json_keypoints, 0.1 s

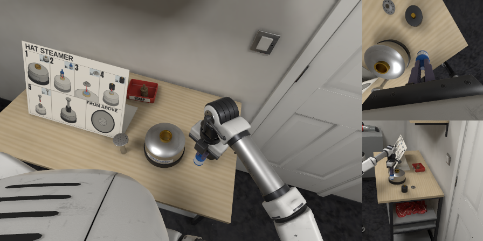R 543 -54 971, 1 0 -100, -30 -96 0, 10. Base. Camera 223 -55 1548, 57 17 -81, 44 -89 12
{"arm": {"points": [542.4, -53.7, 1091.2, 547.5, -39.7, 971.2, 538.5, -68.7, 971.2]}, "base": [0.0, 0.0, 0.000]}

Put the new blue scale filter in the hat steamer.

{"arm": {"points": [552.8, -8.3, 1115.1, 556.3, 0.9, 995.1, 550.2, -18.5, 995.1]}, "base": [0.0, 0.1, 0.000]}
